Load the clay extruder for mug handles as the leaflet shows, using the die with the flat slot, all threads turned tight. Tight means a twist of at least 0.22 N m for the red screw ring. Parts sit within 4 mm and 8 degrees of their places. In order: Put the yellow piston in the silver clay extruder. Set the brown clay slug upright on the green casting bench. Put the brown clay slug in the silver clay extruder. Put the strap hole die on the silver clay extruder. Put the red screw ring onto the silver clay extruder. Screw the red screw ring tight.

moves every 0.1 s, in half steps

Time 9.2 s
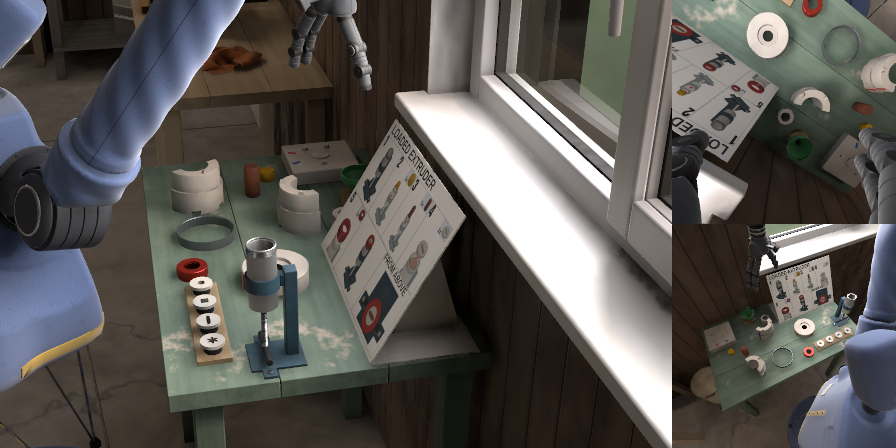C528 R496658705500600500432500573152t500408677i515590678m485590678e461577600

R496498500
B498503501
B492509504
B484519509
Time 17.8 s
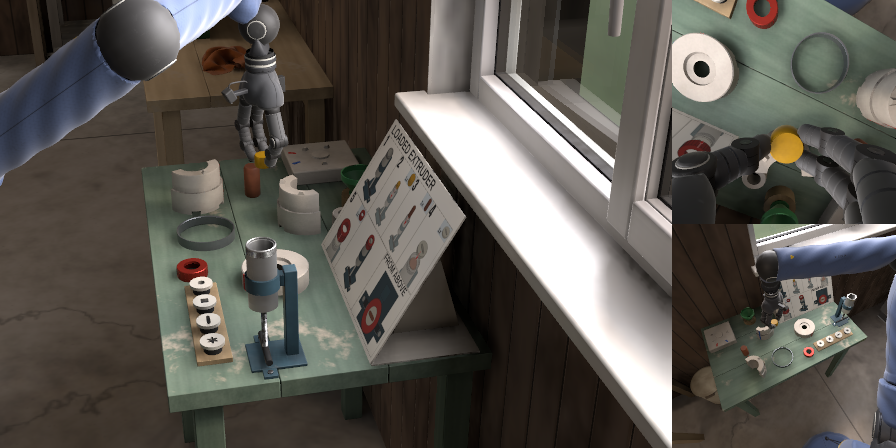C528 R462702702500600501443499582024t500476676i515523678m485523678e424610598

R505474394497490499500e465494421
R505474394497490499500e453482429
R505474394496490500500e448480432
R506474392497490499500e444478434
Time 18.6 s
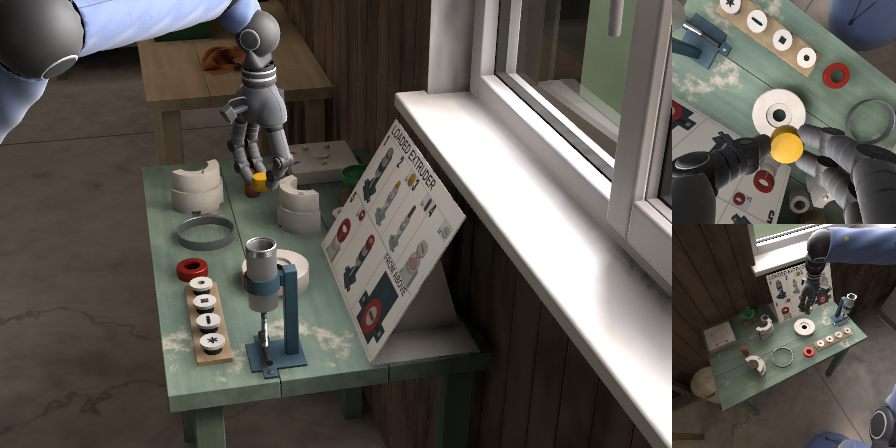C528 R465693659500600501432499573024t500477676i515523678m485523678e395596569

R507468371497492499500e430482450
R509472375498492501500e444496452
R509472375498492501500e447496457
R507468376497494499500e446492464
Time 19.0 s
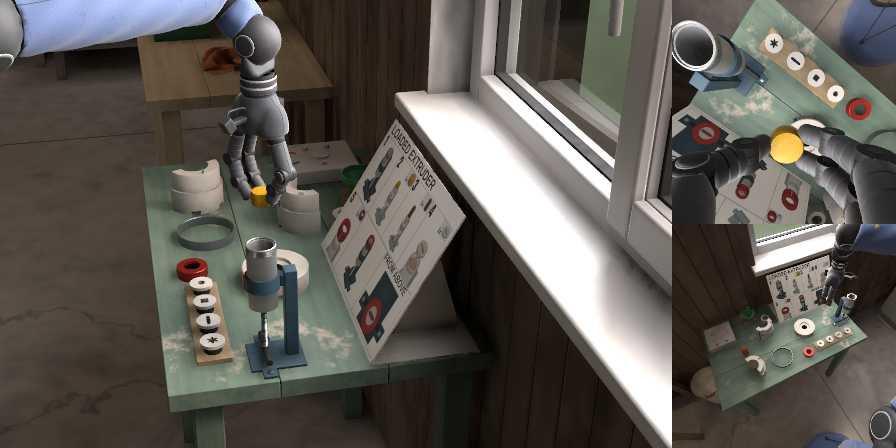C528 R467686629499600501427499568024t500477676i515523678m485523678e380593558

R505470377497494499500e446488473
R506474383e441466498
R507478394e449464510
R504486419e469480505
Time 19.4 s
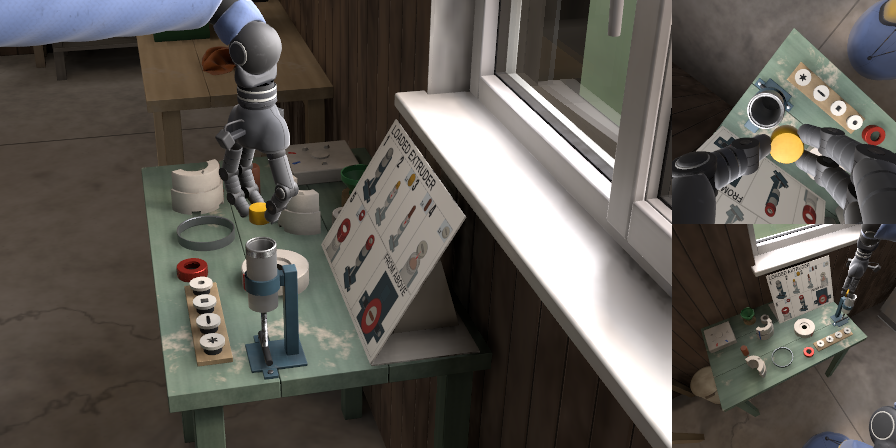C528 R468681604500600501425499566024t500477676i515523678m485523678e367588555

R503498447
R502502472
hold
hold
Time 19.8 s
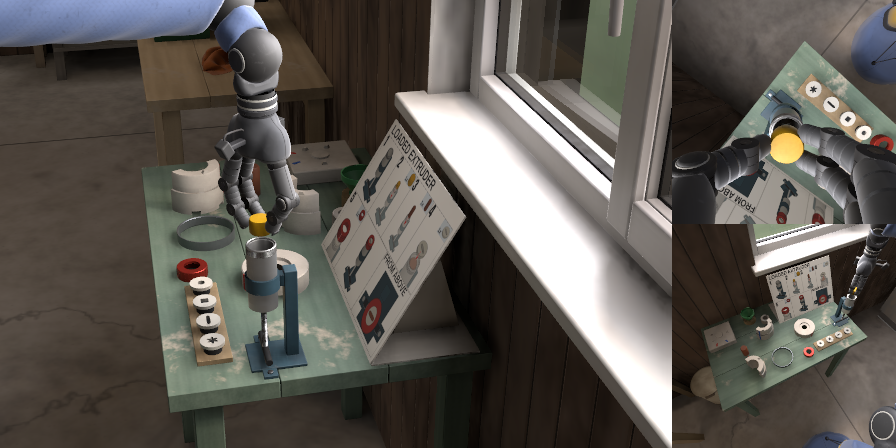C528 R469682596500600501425499566024t500477676i515523678m485523678e365588554

hold
R496496502499500498500
hold
R497498499
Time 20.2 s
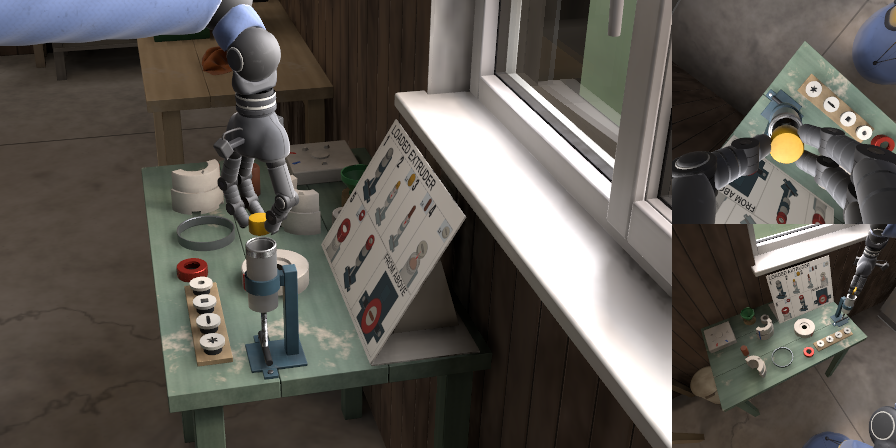C528 R469682597500600500425500566024t500477676i515523678m485523678e365587554

R497504499
R497508499
R498508501
R496508502
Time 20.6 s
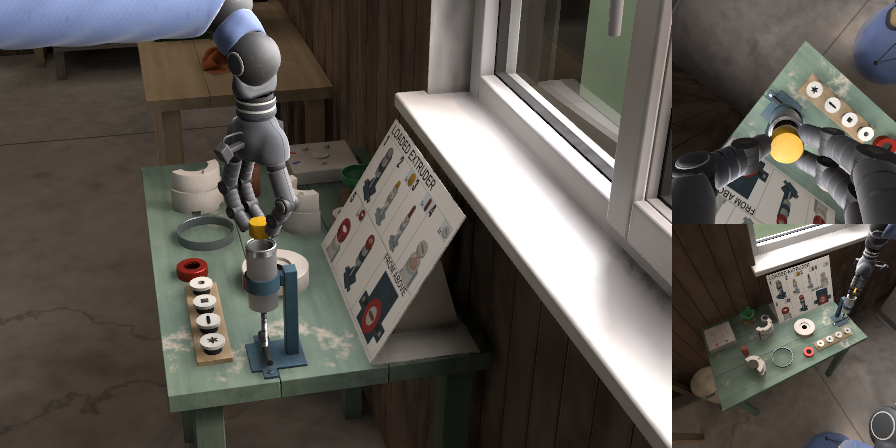C528 R469683596500600500425500566024t500477676i515523678m485523678e365588553

R496508502
R497508499
R497508499
R496508502
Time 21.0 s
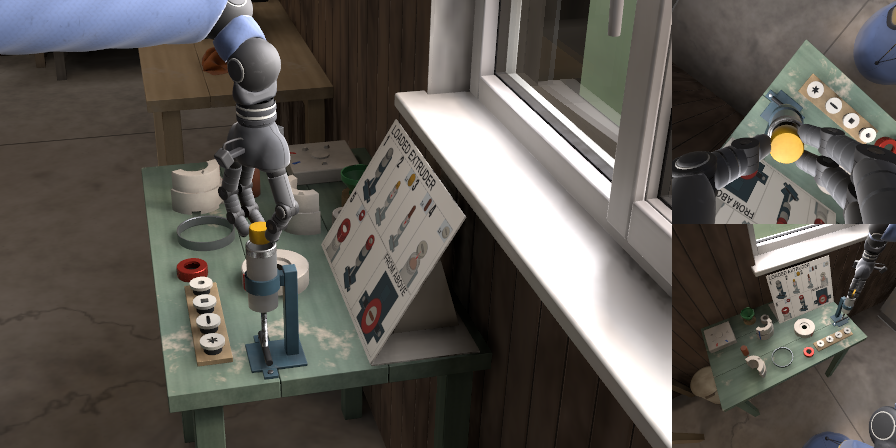C528 R469686596500600500425500566024t500477676i515523678m485523678e366590552

R496508502
R498508501
R497508499
R497508499
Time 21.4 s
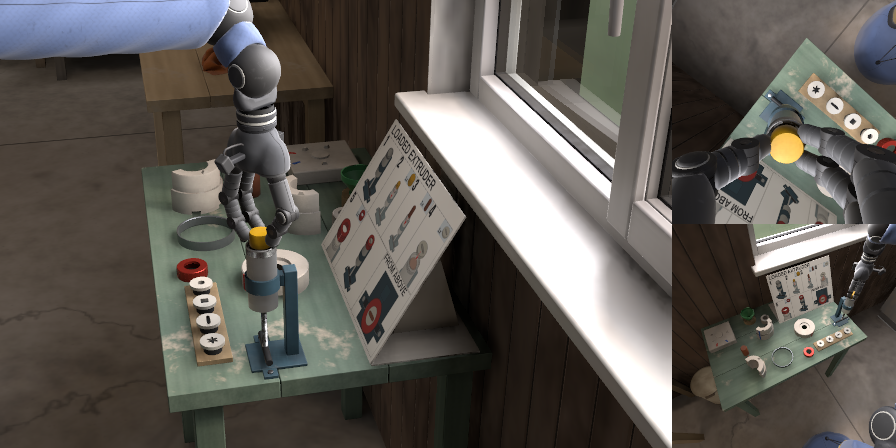C528 R469688597500600500425500566024t500477676i515523678m485523678e366591551

R497508499
R497496499
hold
hold
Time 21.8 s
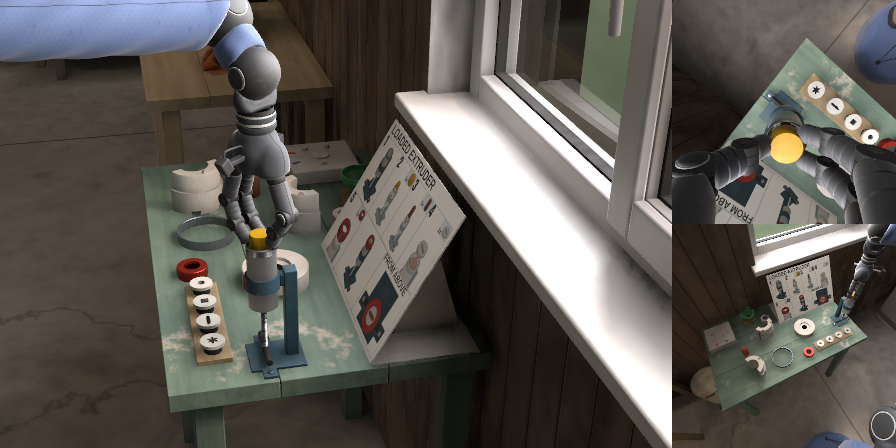C528 R469689596500600500425500566024t500476676i515523678m485523678e367591551

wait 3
Rt500509497i500493498
Rt500504499i500497499m500496499
R496496502t500499500i500501500m500501500
Rt500498500i500502500m500502500
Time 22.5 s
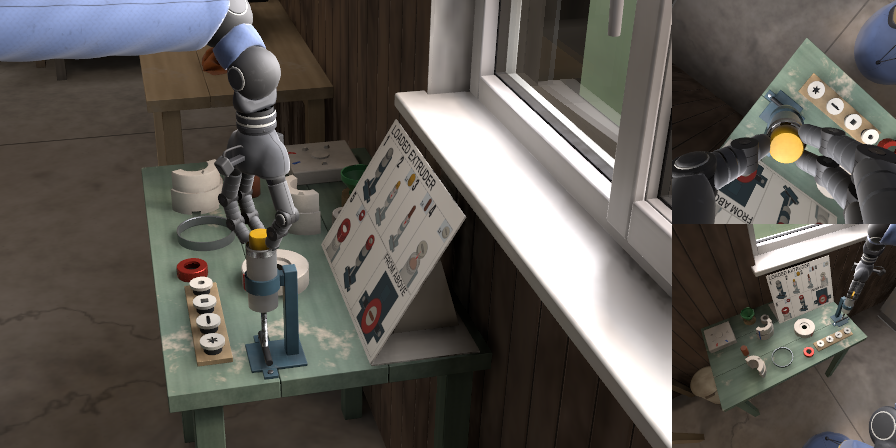C528 R469688597500600500425500566027t500475677i515524678m485524678e366591551

R498496501t500497500i500503500m500503500
Rt500497500i500504500m500504500
Rt500491500i500509500m500509500
Ri500507500
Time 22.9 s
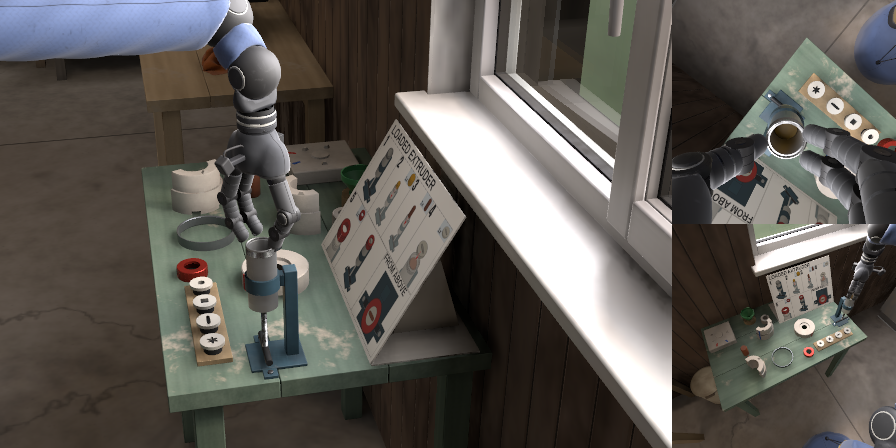C528 R469688597500600500425500566039t500469677i515531678m485530678e367591551

hold
hold
hold
hold
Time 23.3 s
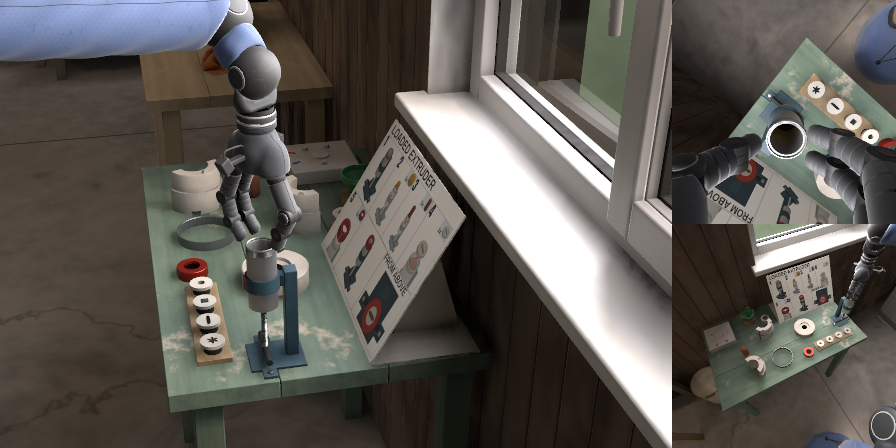C528 R469688597500600500425500566046t500465677i515533678m485534678e367591551

R497496499
R497494499
R496492502
R496484513
R494472528
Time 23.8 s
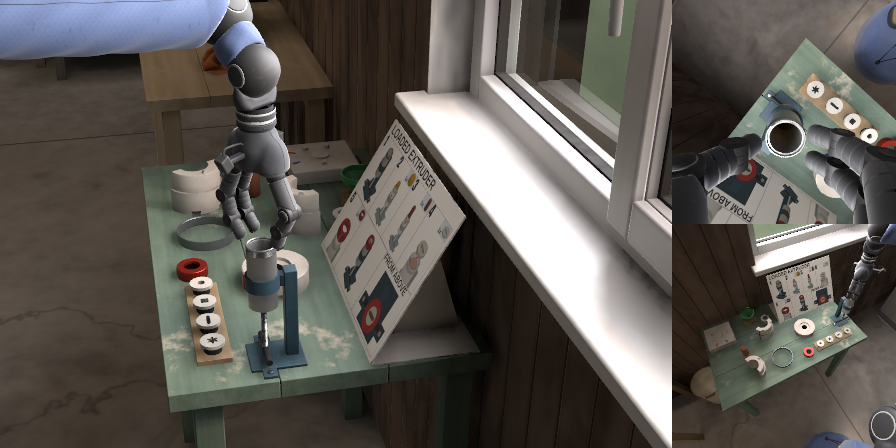C528 R469687597500600500425500566046t500465677i515534678m485534678e366590551

R491474563
R485490599
R484508624
R483520632501500502500
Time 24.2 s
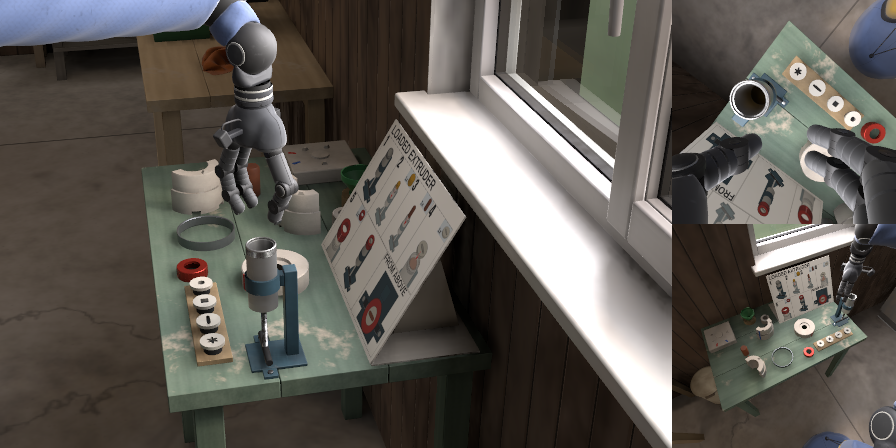C528 R467685616501600499425501566046t500465677i515534678m485534678e371589557

R482526634
R480528633
R480528633
R480530631e564510553
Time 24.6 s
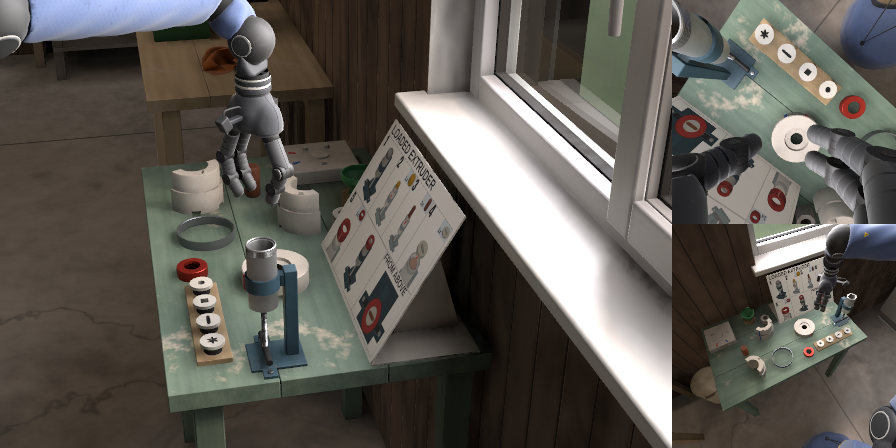C528 R464691643500600499425501566046t500465677i515534678m485534678e385590566

R480530633
R480530633
R481528632
R482530630
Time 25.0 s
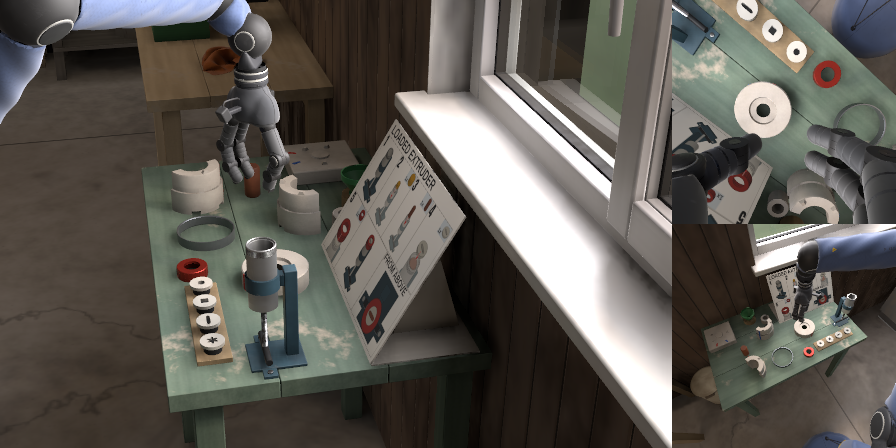C528 R461697668500600499425501566046t500465677i515534678m485534678e397590582

R481530632
R480528631
R481528632
R480528631
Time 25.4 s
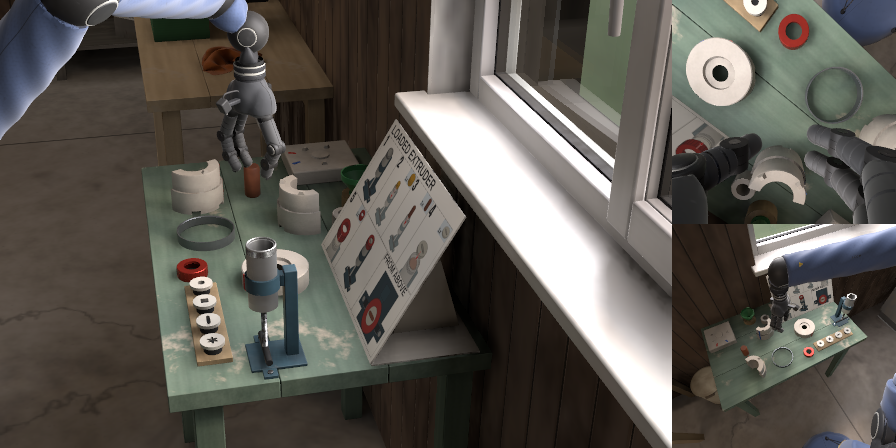C528 R457705699500600499425501566046t500465677i515534678m485534678e407589603

R482530634
R483530632
R481530632
R482532630
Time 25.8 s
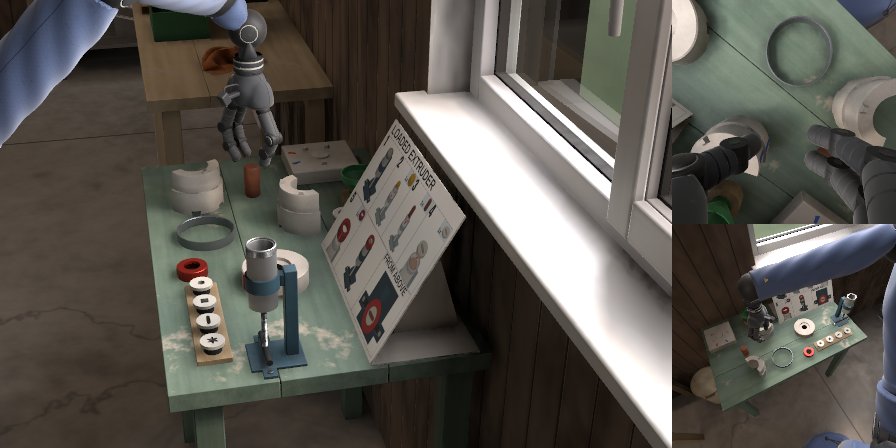C528 R454711727500600499425501566046t500465677i515534678m485534678e413590628

R482536625e538536606
R485540613e559566587
R488540584e566578561
R495538547e555570530
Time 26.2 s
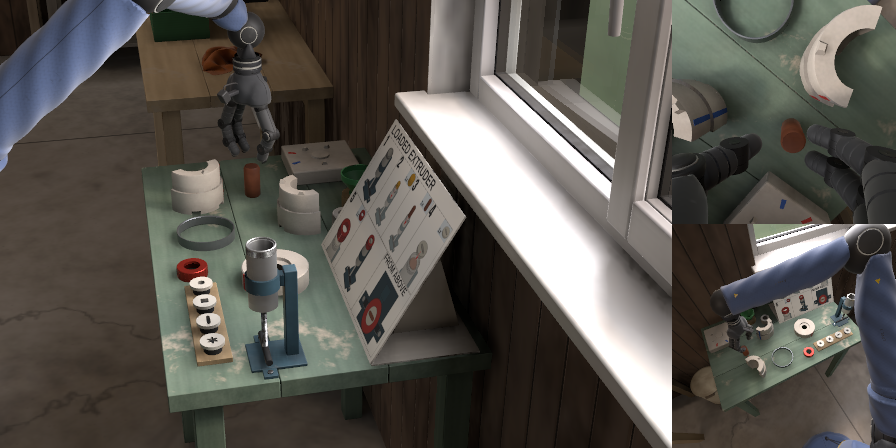C528 R451719748500600499425500566046t500465677i515534678m485534678e422600647

R495524521e538548512
hold
hold
R497498499500500500500
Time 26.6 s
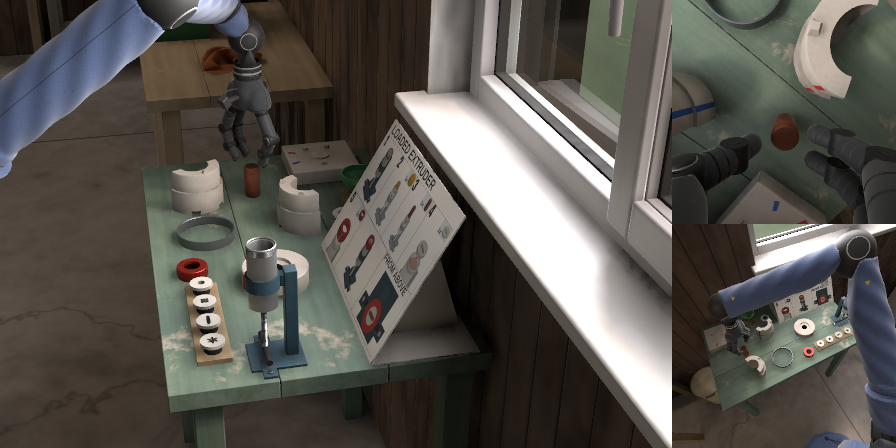C528 R451723753500600500425500566046t500465677i515534678m485534678e426605648

Rt500501500i500499500m500499500
R500510500e516522501
R500522500e532542497
R502532499e533544499
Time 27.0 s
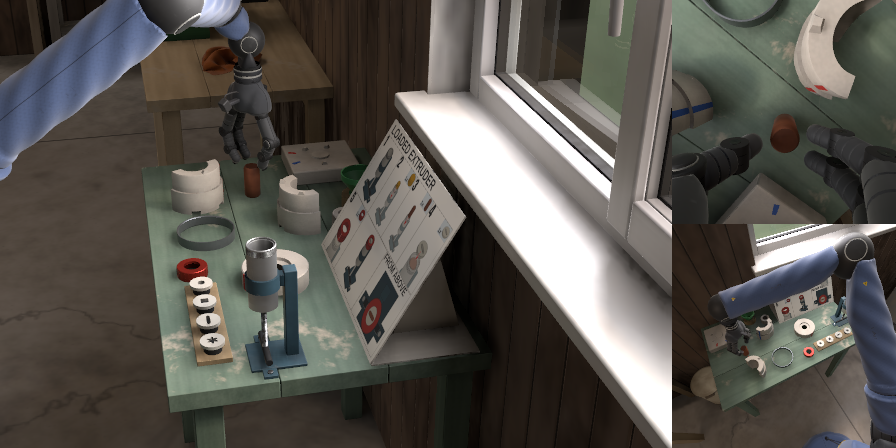C528 R451726753500600500425500566045t500466677i515533678m485533678e429609648

R499532498e521532503
R496520500
R496506500
hold
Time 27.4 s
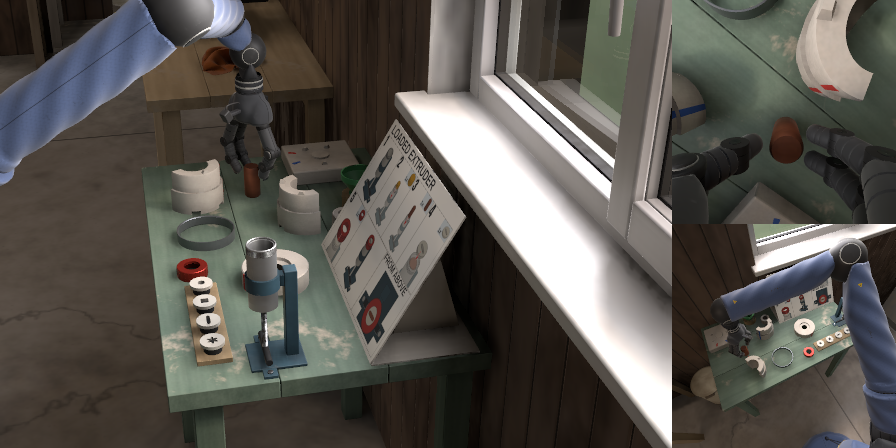C528 R451731753500600500425500566045t500466677i515533678m485533678e431612648

hold
Rt500502500i500498500m500498500
Rt500506500i500495500m500494500
Ri500495500
Rt500505500i500495500m500494500
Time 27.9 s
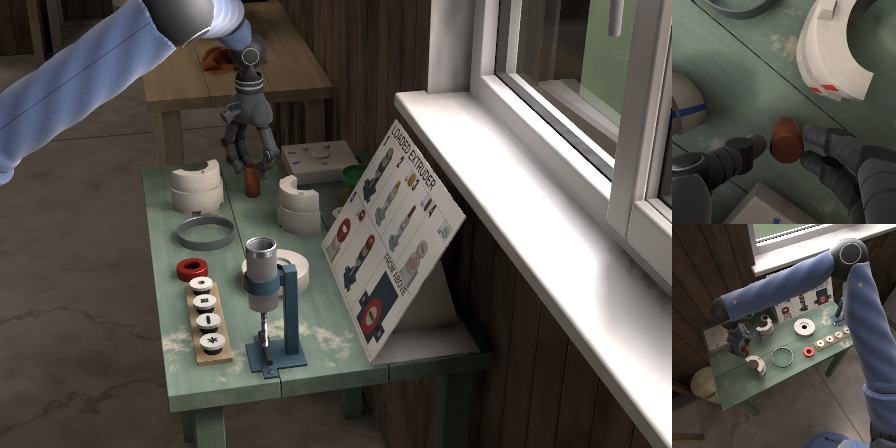C528 R451731753500600500425500566035t500471677i515529678m485528678e431612648

Rt500505500i500495500m500494500
Rt500505500i500495500m500494500
Rt500505500i500495500m500494500
Rt500501499i500499499m500498499
Rt500504498i500497499m500497498
Rt500507497i500495498m500495498
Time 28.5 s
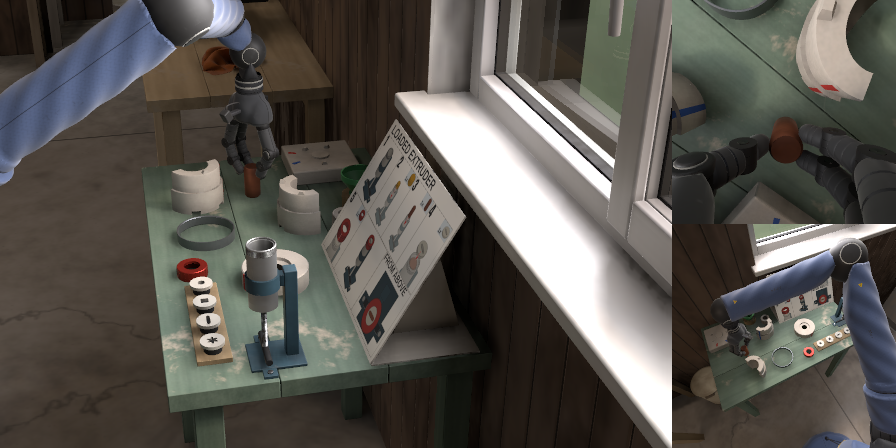C528 R451731753500600500425500566028t500474677i515525678m485524678e431612648

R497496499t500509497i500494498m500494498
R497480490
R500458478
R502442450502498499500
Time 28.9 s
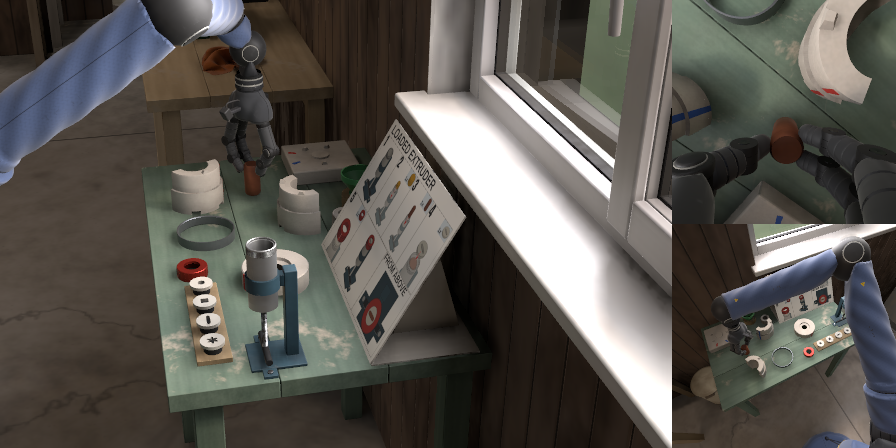C528 R451728750500600500425500566026t500475676i515524678m485524678e431611645

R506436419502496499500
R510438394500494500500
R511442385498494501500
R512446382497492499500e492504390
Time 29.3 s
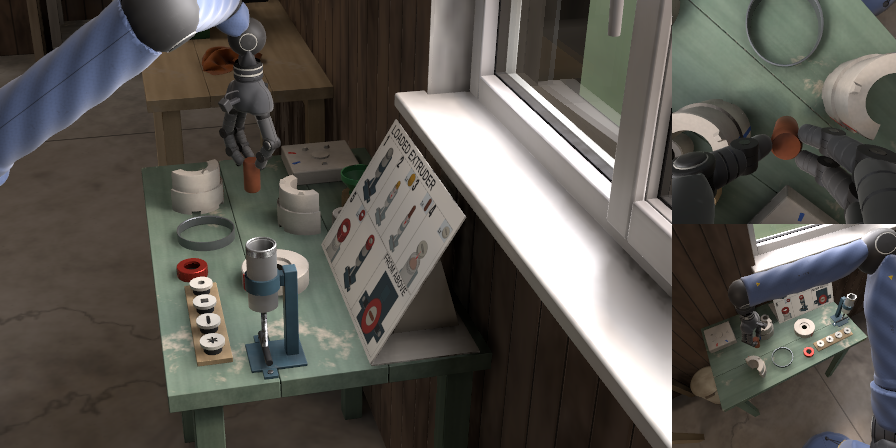C528 R453716731500600501423499564022t500478675i515523677m485522678e428607624

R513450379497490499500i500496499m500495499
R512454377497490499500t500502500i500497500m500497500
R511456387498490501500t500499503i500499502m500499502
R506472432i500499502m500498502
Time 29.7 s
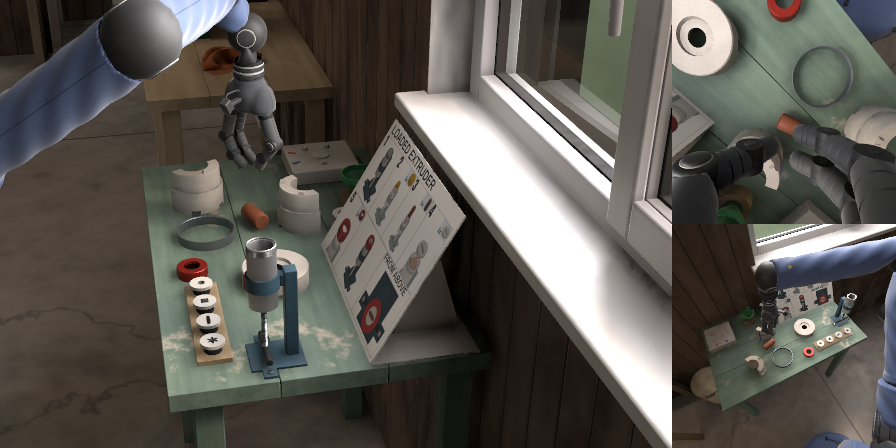C528 R456706706500600502418499558012t500483675i515518677m485517677e425610600

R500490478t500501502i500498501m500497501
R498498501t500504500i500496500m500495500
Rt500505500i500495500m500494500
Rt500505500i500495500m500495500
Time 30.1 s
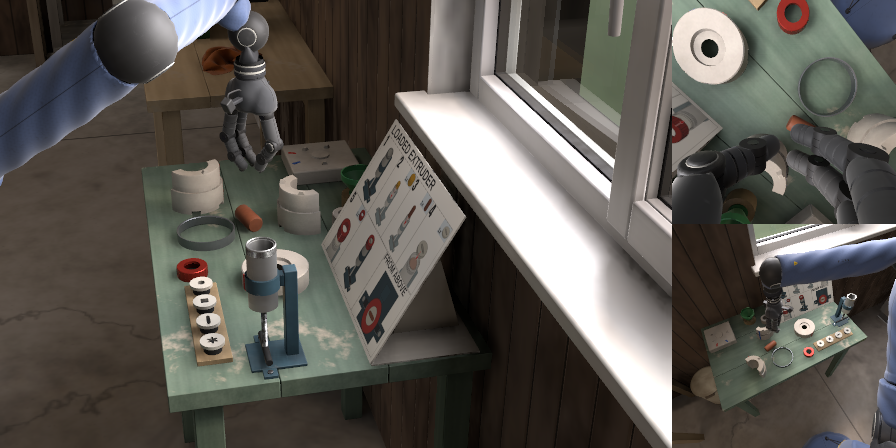C528 R457706704500600501418499557007t500485676i515515678m485513678e424610598

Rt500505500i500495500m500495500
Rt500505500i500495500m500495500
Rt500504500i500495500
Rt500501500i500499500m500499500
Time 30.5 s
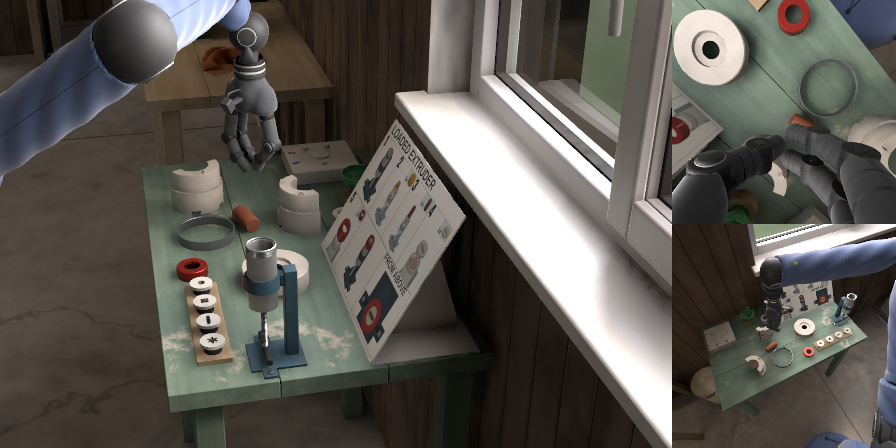C528 R457706703500600501418499557000t500491677i515510678m485508678e424610598

Rt500503499i500497499m500497499
Rt500505498i500496499m500495498
R496498502500502500500t500496500i500505500m500504500
R496502504499504498500t500480502i500519502m500522502e495490507
R493508508499508498500t500457502i500537502m500538502e490482512
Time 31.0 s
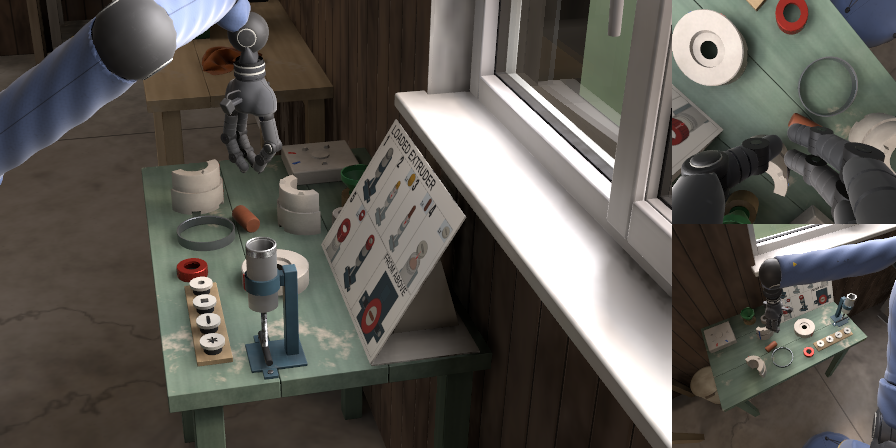C528 R457706704500600500419500559014t500481677i515518679m485517679e424609599

R490510512500512500500t500462501i500540500m500542500e493486513
R487516515500516500500t500471498i500530498e495486516
R487522518500520500500i500516498m500516498e492482520
R486524521500522500500e499492521
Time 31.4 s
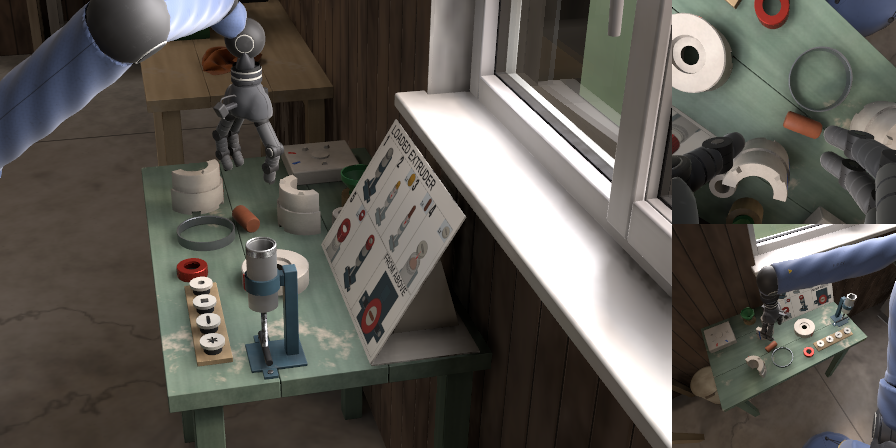C528 R454711707500600500428500569084t500446677i515553678m485552679e421604603

R486524521502524499500e511508517
R486528521502524499500
R484528521502524499500
R486528521500522500500
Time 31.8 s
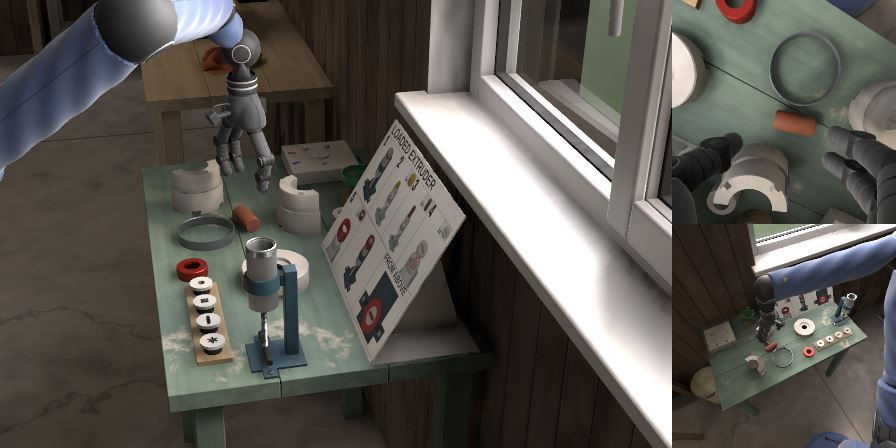C528 R452716711500600500439500579086t500445676i515554678m485554678e423605607

R488528520500520500500
R489530514502516499500
R491532509502510499500
R494532505501506502500
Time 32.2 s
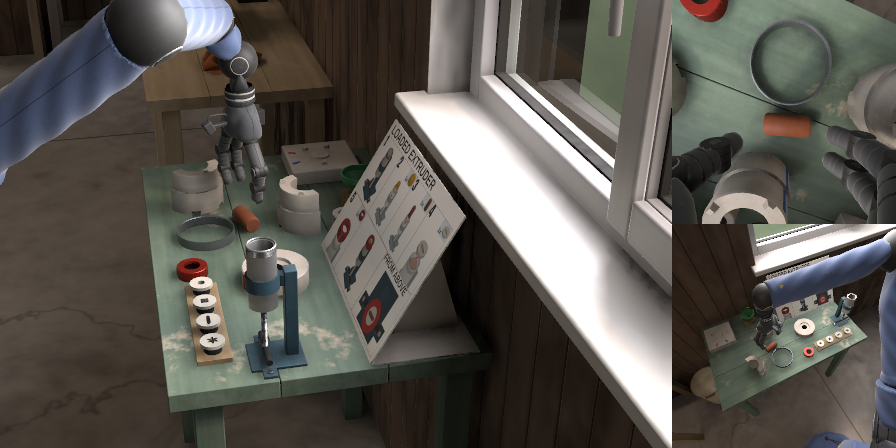C528 R450723715501600500449501586087t500445676i515554678m485554678e426608611

R496532504
R496528502502502499500
R497522499
R497514499
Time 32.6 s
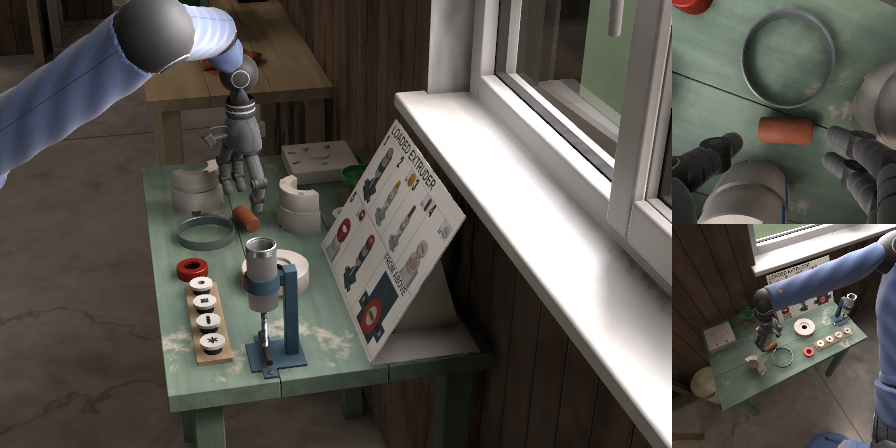C528 R450731715500600500450500587087t500445676i515554678m485554678e429611612

R497508499
hold
hold
hold
R498502501t500502500i500499500m500499500
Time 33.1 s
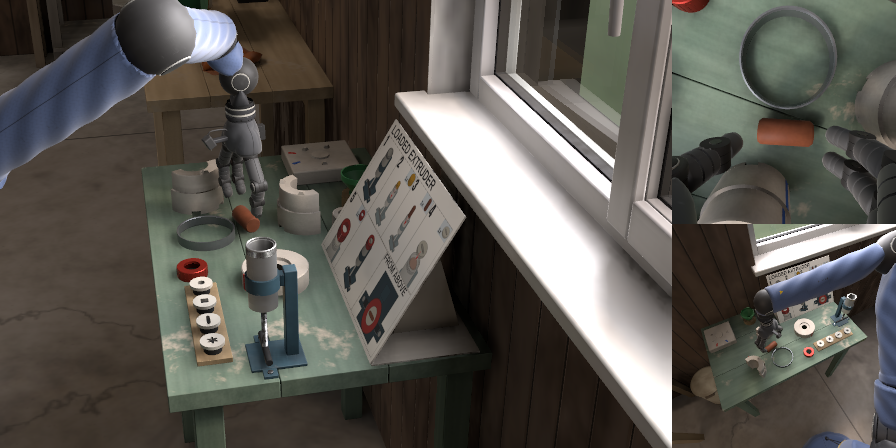C528 R450732715500600500450500587087t500445676i515554678m485554678e429611612

R498506501498500501500t500505500i500496500m500497500
R497512499t500502500i500498500m500499500
R496518500t500505500i500496500m500496500
R496526500t500499500i500500501m500499500
